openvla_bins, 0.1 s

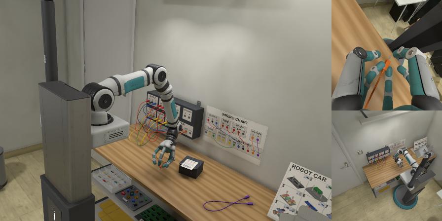R -25 313 1562, -33 84 -43, -83 -3 56, 42, tips 0 -36 147, 35 -12 146, 22 30 147, -3 14 146, -8 -9 146. Base. Camera 1688, 9 -94 -34

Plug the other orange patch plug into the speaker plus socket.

129 123 127 128 123 125 44 128 128 128 128 128 128 128 128 128 128 128 128 128 128 128 128 128 128
